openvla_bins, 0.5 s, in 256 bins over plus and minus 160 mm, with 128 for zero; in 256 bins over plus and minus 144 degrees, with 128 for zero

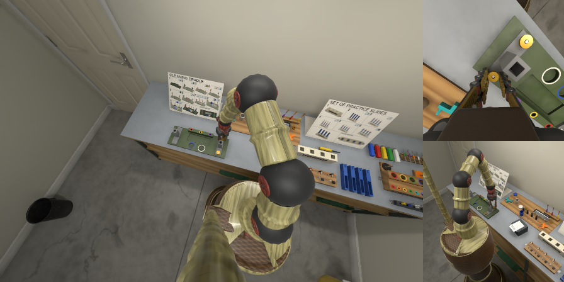R 77 -17 1053, 0 38 92, -88 43 -18, 25. Base. Camera 1015, 0 -39 -92

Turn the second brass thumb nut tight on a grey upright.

128 128 128 128 127 127 78 128 128 128
